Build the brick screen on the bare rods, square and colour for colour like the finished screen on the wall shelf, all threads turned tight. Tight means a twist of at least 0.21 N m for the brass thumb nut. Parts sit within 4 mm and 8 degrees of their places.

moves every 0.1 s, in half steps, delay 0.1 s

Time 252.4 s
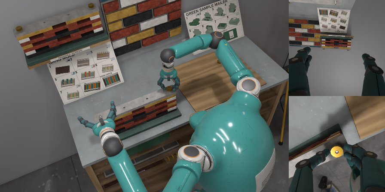C550 R504804516501600499600499509035t500473645i512526646m488525647e567755552 L425743433460525588409500459126t500575645i512426647m488426647e488746320

R500500500
hold
hold
R499502497t500504500i500496500m500496500
R499502497500502500500m500495500
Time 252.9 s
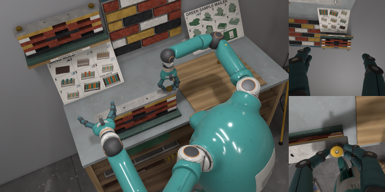C550 R504804516501600499596499529035t500473645i512526646m488525647e567756552 L425743433460525588409500459126t500575645i512426647m488426647e488746320

R501500498500504500500t500504500i500496500m500495500
R500500500500504500500t500504500i500496500m500495500
R500500500500506500500t500504500i500496500m500495500
R500500500500510500500t500499500i500496500m500495500
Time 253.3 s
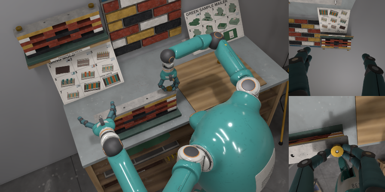C550 R504804515501600499596499527027t500477645i512521646m488520647e567756552 L425743433460525588409500459126t500575645i512426647m488426647e488746320

R500500500500516500500t500506498i500496499m500495498
R500500500500528500500t500519492i500487495m500486494
R500500500500564500500t500531485i500478491m500478490
R500500500500600500500t500533482i500476489m500475488e506482496
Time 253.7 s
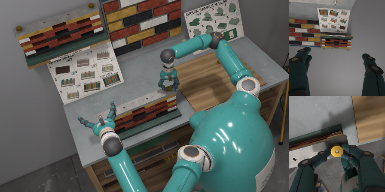C550 R504804515501600499599499515023t500478645i512519646m488518646e567756552 L425743433460525588409500459126t500575645i512426647m488426647e488746320

R502498501500616500500i500475489
R502498501500622500500t500532483m500476489
R502498501500622500500e505482498
R504498502500620500500
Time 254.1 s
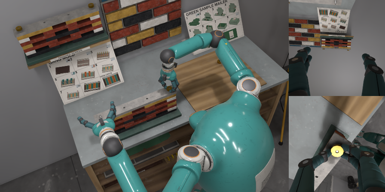C550 R503805515501600499579498439021t500480644i512518646m488516646e568753551 L425743433460525588409500459126t500575645i512426647m488426647e488746320

R504498500500620500500
R504498500500620500500e507478494
R503498497500622500500
R503498497500622500500
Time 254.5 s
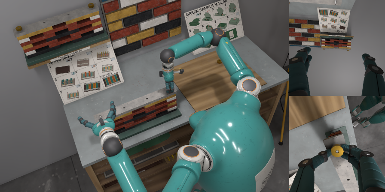C550 R503805516501600499503499400021t500480644i512519646m488516646e569749551 L425743433460525588409500459126t500575645i512426647m488426647e488746320

R503498497500622500500e504478495
R502498494500622500500
R502498494500622500500
R501496494499620502500e506478492
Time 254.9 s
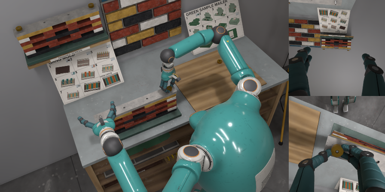C550 R503805516501600499423501436021t500480644i512518646m488516646e570745550 L425743433460525588409500459126t500575645i512426647m488426647e488746320

R501498494499618502500
R498498495499620502500e502476490
R498496495498622499500
R498496495497620501500e500478489
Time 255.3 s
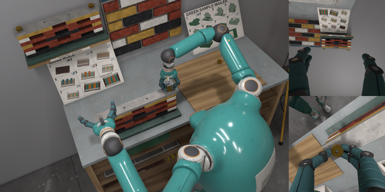C550 R504805516501600499402501519021t500480644i512518646m488516646e571740548 L425743433460525588409500459126t500575645i512426647m488426647e488746320

R495496496499622502500
R495496496499618502500
R494496498500606500500e499476487
R494496499500590500500
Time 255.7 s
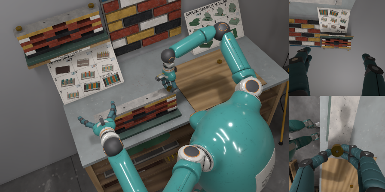C550 R504805516501600499452502588021t500480644i512519646m488517646e571737546 L426743433460525588409500459126t500575645i512426647m488426647e488746320

R494496499499584502500
R495496502499580502500
R497496503500560500500
R500496500500540500500
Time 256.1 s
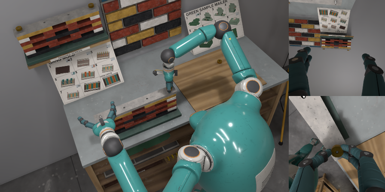C550 R504805515501600499513501599020t500480644i512516646m488518646e571733544 L425743433460525588409500459126t500575645i512426647m488426647e488746320

R500496500502532501500i500479490m500474488e501486492
R500496500500530500500
R500496500500528500500
R500500500500494500500 L500500500
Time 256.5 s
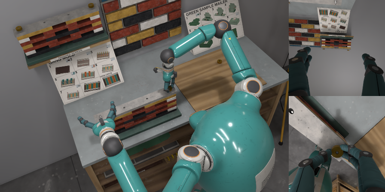C550 R503805515501600499538501592020t500480644i512516645m488518646e571731543 L425743433460525588409500459126t500575645i512426647m488426647e488746320

hold
hold
hold
hold
Rt500521491i500486494m500482493
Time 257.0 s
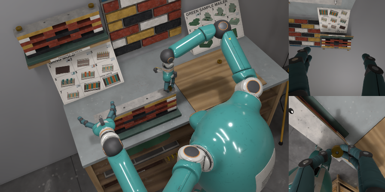C550 R503805515501600499536501593021t500480644i512517646m488519646e571732543 L425743433460525588409500459126t500575645i512426647m488426647e488746320

Rt500505499i500497499m500495499
Rt500499500i500501500m500501500
R500496500t500498500i500502500m500502500
R502476501t500497500i500503500m500503500
R508456508500496500500t500495500i500507500m500506500
R531460539500484500500t500491500i500511500m500509500
R554480576500472500500t500493501
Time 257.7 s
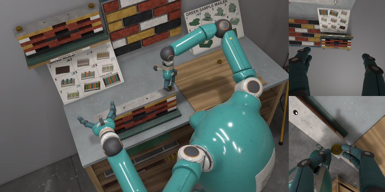C550 R504800516501600499534501594028t500476645i512520646m488523647e573730543 L425743433460525588409500459126t500575645i512426647m488426647e488746320

R569494597500466500500e589518530
R572498601500462500500e588518523
R570500600500462500500
R570502600501462498500i500500501
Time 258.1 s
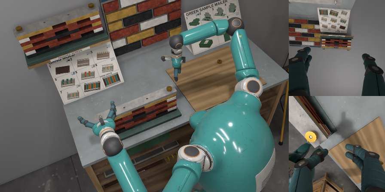C550 R517797535501600499511501599044t500469646i512529646m488530647e590733549 L425743433460525588409500459126t500575645i512426647m488426647e488746320

R572500601503462499500
R572500601503462499500
R572500601500462500500
R570500600500460500500e554516497
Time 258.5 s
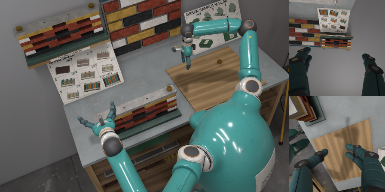C550 R532797557501600499484501599044t500469646i512530647m488530647e607740551 L425743433460525588409500459126t500575645i512426647m488426647e488746320

R571500598501460498500e544512495
R570500600503460499500e535512495
R569500597503462499500
R564500589502466501500
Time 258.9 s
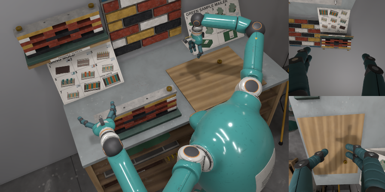C550 R548798578501600499456501590044t500469646i512530647m488530647e616743550 L425743433460525588409500459126t500575645i512426647m488426647e488746320

R550500570500472500500
R534500547501480498500
R516500524
hold
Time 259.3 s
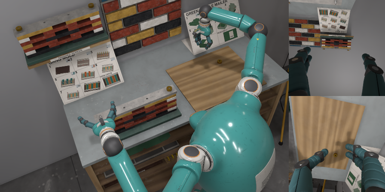C550 R559797594501600499439501579044t500469646i512530647m488530647e619745551 L425743433460525588409500459126t500575645i512426647m488426647e488746320

hold
hold
hold
hold
R497500501
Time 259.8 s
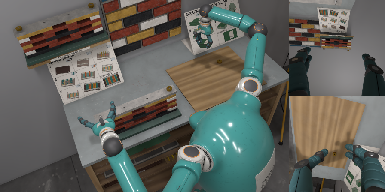C550 R559798594501600499438501579044t500469646i512530647m488530647e619746551 L425743433460525588409500459126t500575645i512426647m488426647e488746320

hold
hold
hold
B501502503
B505508512
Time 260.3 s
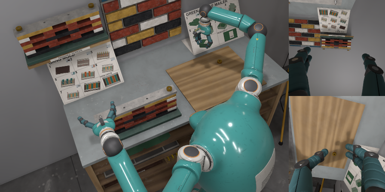C550 R559798595501600499438501578044t500469646i512530647m488530647e619746551 L425743433460525588409500459126t500575645i512426647m488426647e488746320

B511515524
B516523536
B520529545
B522533550
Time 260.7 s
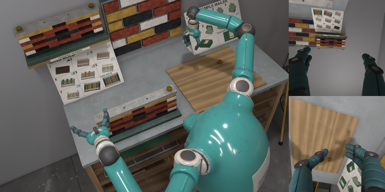C550 R537798591501600499432501573044t500469646i512530647m488530647e604746552 L417743420453525585413499451126t500575645i512426647m488426647e488746313

B522533551
B520531548
B517526540
B513520531
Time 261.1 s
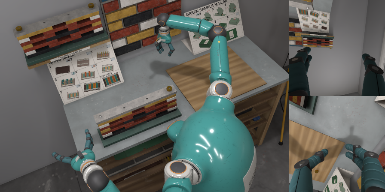C550 R497798580501600500422501562044t500469646i512530647m488530647e569746552 L403743393441525577421500439126t500575645i512426647m488426647e490746298

B508512519
hold
hold
hold
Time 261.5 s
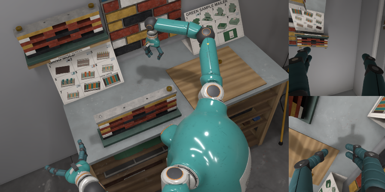C550 R485797575501600500419501559044t500469646i512530647m488530647e554745550 L400743383438525574424500436126t500575645i512426647m488426647e492746292

hold
hold
hold
hold
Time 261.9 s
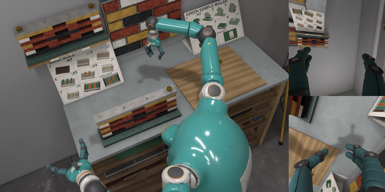C550 R485798576501600500419501559044t500469646i512530647m488530647e555746550 L401743384438525574423500436126t500575645i512426647m488426647e492746292

hold
R523508508500494500500
R549518517500486500500
R579528528500478500500
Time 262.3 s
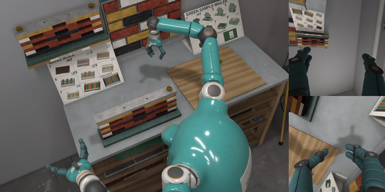C550 R489799577501600500417501556044t500469646i512530647m488530647e556746550 L401743384438525574423500436126t500575645i512426647m488426647e492746292

R600536535500472500500
R612540538500470500500
R612540538500470500500
R614540538500470500500
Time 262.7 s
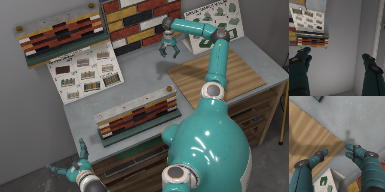C550 R510806584501600500408501538044t500469646i512530647m488530647e573750548 L401743384438525574423500436126t500575645i512426647m488426647e492746292

R614540538500468500500
R614540538501468498500
R614540538501468498500
R613540540500468500500e547514477
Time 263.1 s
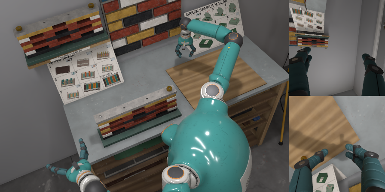C550 R535814593501600500401501516044t500469646i512530647m488530647e588752543 L401743384438525574423500436126t500575645i512426647m488426647e492746292

R613542540500468500500e542516479
R612542538500468500500
R614540538501468498500
R614542538501468498500
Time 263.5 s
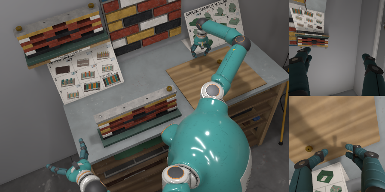C550 R559823601500600499400500493044t500469646i512530647m488530647e597755539 L401742384438525574423500436126t500575645i512426647m488426647e492746292

R614540538501468498500
R610538539500468500500
R602536535502470501500
R579528528503476499500
